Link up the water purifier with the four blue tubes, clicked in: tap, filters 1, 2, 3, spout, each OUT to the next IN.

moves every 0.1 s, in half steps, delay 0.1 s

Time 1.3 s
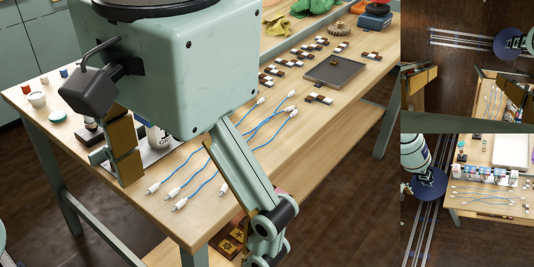C537 R495574318500600500427500569176e417407351

hold
R500504500
R500514500e500514500
R500530500e498532500
R500544500e500544500
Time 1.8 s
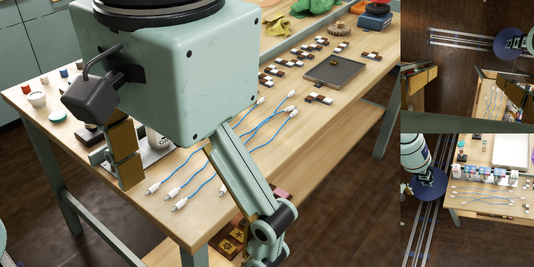C537 R495577318500600500427500569176e418408351

R500550500e504546498
R500548500e504544498
R500546500e502542500
R500542500e500540500
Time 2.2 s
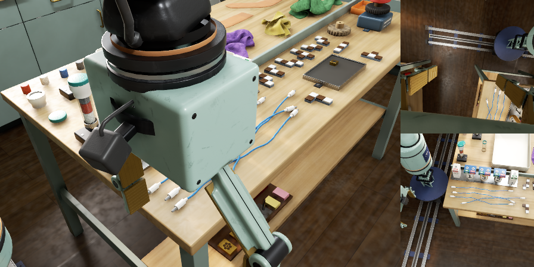C537 R495587318500600500427500569176e418418350

R500540500e500540500
R500540500e500540500
R500540500e498540500
R500540500e498540500
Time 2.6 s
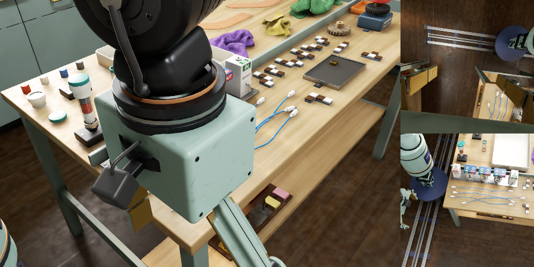C537 R495597318500600500427500569176e419427350

R500538500e498540500
R500530500e494536502
R500518500e492526504
hold
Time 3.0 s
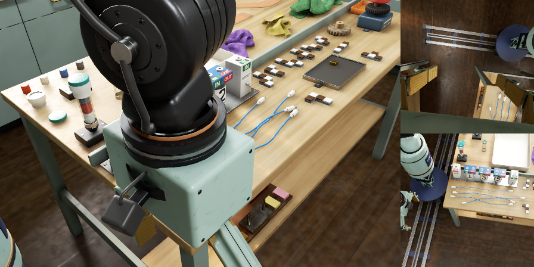C537 R495604318500600500427500569176e418436350

hold
hold
hold
hold
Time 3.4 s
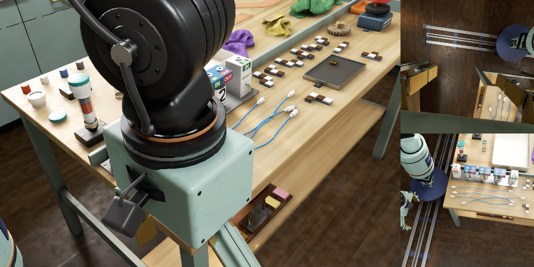C537 R495604318500600500427500569176e417437351

R499498516500504500460
R500494532500510500460
R497494548498528500460
R493496558498546502500
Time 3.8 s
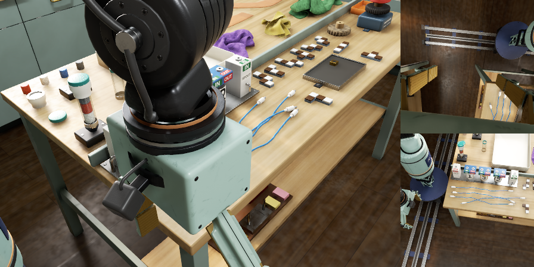C537 R495603322500600500432500573171e417436353

R492498565500554502460
R489498561500556502460
R487500559502556502460
R487502561502556500460
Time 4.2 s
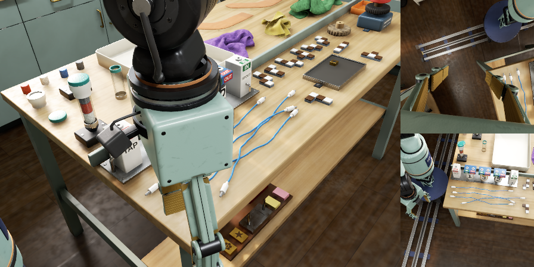C537 R493603336499600498468502595114e415434360

R487504561502556500460
R485506561502558502460
R485508559502558502460
R485510559502556502460
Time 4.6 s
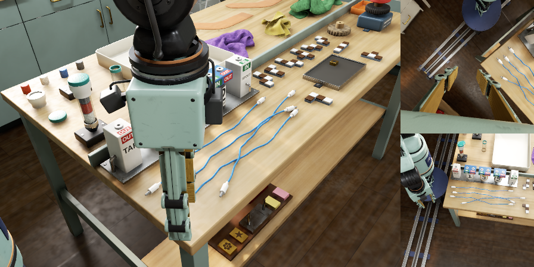C537 R490604349498600498511502599056e414432367

R483510559500556502474
R483510557500558502500
R483512557502558502500
R483514557502558502500
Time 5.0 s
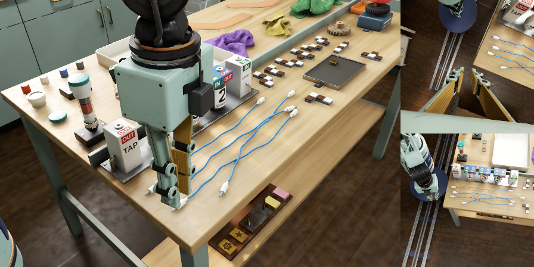C537 R486606362496600498553504585023e413432373

R483516557502556502500
R481516557502556500500
R483518555502558500500
R481520555502558502500
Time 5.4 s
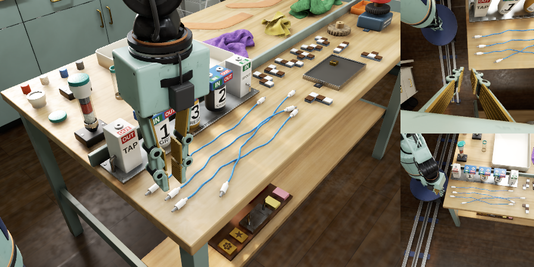C537 R483610375496600499584504554023e414432378

R481524553502558502500
R481524553502558502500
R481526553502558500500
R481530551502558500500
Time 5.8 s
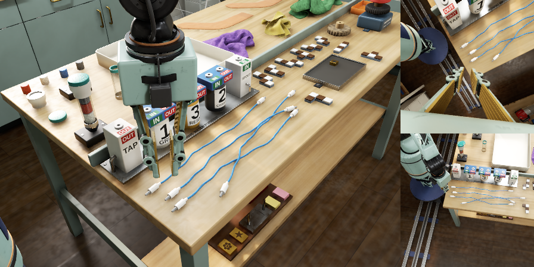C537 R479615386495600501599505513023e416433383

R479534547502558502500
R479536545502556502500
R480538543500556502500
R480540541500556502500
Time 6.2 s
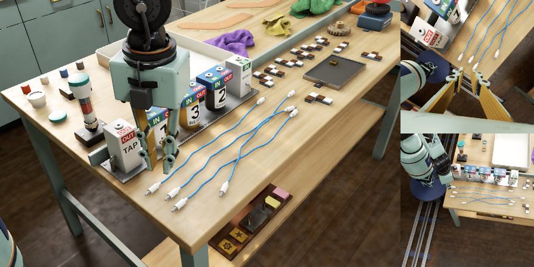C537 R474622397495600502595505469023e420435389

R482546537502552500500
R480548533502542500500
R482546527502526500500
R487542521
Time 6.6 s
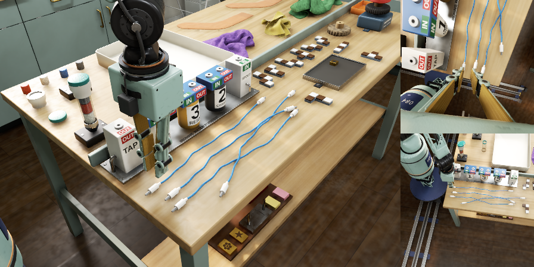C537 R470633405495600503578505438023e426439395

R489528511
R496514504
hold
R500500500
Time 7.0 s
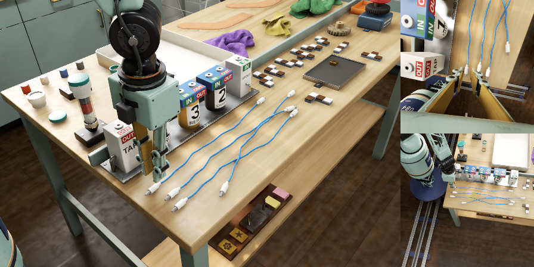C537 R468638407496600503577506436023e432442397

hold
hold
R500508502
R498520502
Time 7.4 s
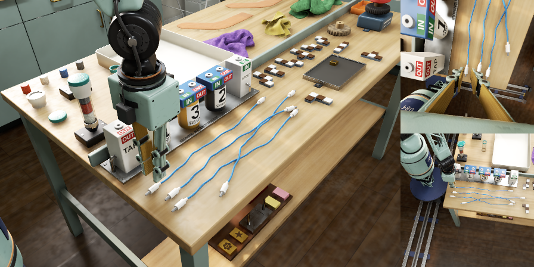C537 R468638407496600504577506437023e432442397

R496536502
R494546502
R496544504500498500500
R498536502
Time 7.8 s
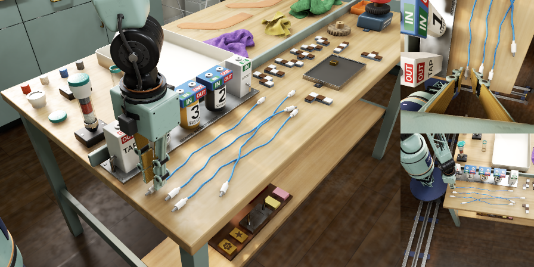C537 R467646408495600504577506437023e438447399

R498520500
R500510500
hold
hold
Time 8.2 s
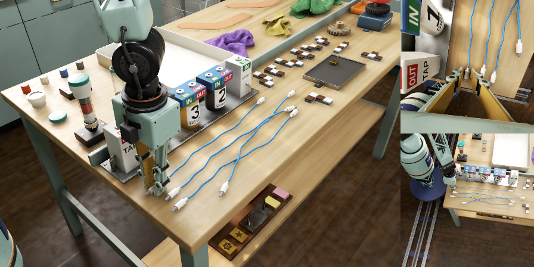C537 R467650408495600504578506437023e444451400

R500500500500500500477
hold
hold
hold
hold
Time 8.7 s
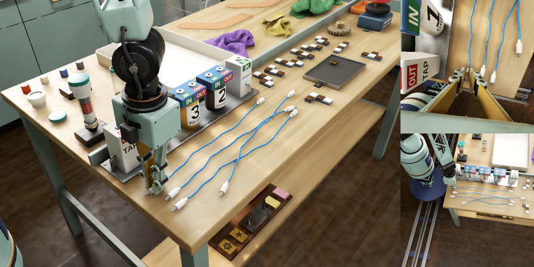C537 R467650408495600504577506437012e444451400

hold
hold
hold
R500486500
R502470498502500500500
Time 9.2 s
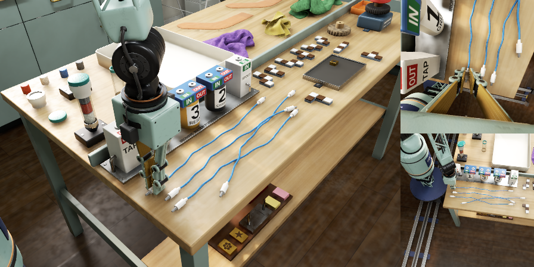C537 R467650408495600504577506437012e444451400

R506462494508494500500
R507464490516490501500
R509466489520488503500
R509468489524486503500
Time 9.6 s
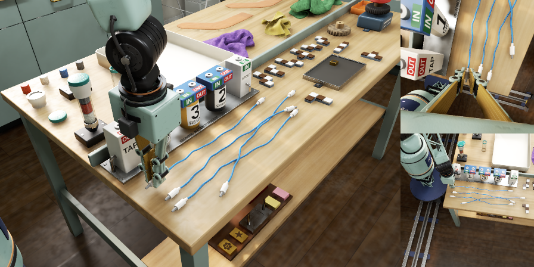C537 R468642406495599511581510442012e437446395

R511468487526484503500
R515460483532480502500
R517454483538476502500
R519452481544474501500
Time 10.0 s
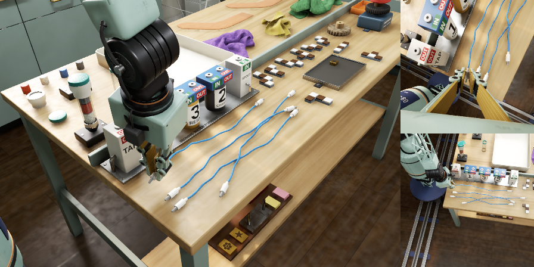C537 R471634404491595530588522457012e435444381

R521448481546472503500
R521446481548470503500
R515444483548468503500
R508446492550470503500
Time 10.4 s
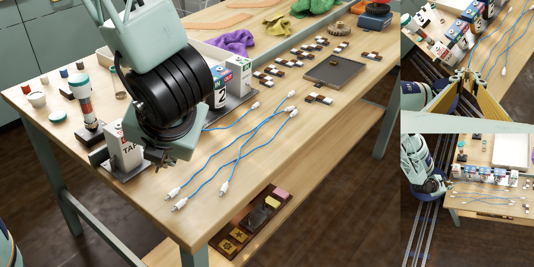C537 R475622400481581556594532486012e438447365

R498448504550470505500
R485460519550470505500
R470472532550468505500
R460486540550468505500
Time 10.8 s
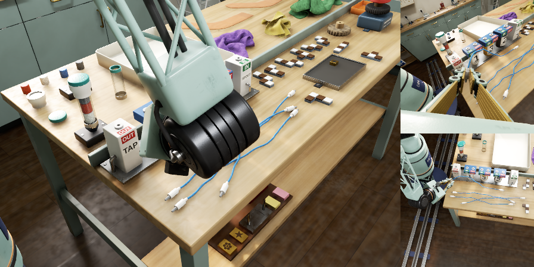C537 R474611402465558574593532519012e448457354

R456496545548468505500
R457502547548470505500
R455506547548468507500
R454510545548468507500
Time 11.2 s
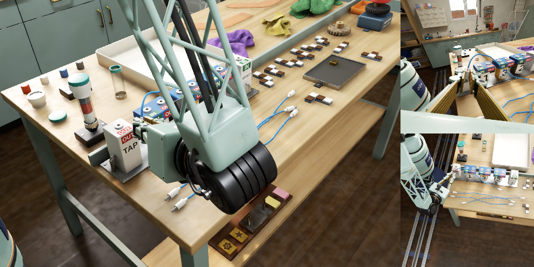C537 R465609411446530579584521550012e464473354

R455512547546470505500
R451512549540472504500
R453512547532478504500
R456510541518488503500
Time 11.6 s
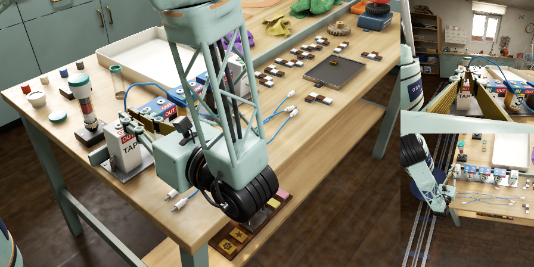C537 R456612421429504571571503571012e481493364

R464508530
R477504519
R490502509498500498500
hold
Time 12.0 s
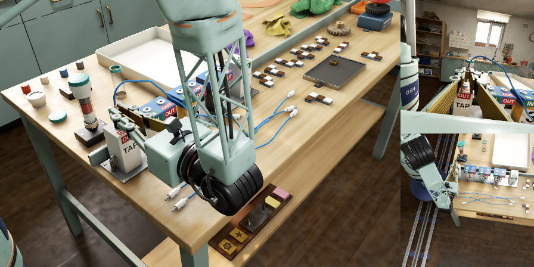C537 R449613427427499569569500573012e485498371

hold
hold
R498504500500500502500
R498506500
